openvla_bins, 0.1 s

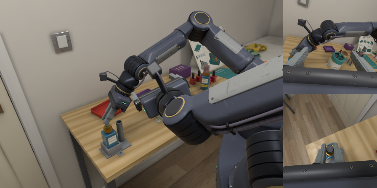R -131 94 725, -51 83 23, -31 -43 85, 18. L 35 -20 549, -21 -30 93, 90 -44 6, 110. Base. Camera 564, -7 -88 -47

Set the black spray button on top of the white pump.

128 130 129 128 128 128 19 128 128 128 128 128 128 255 128 128 128
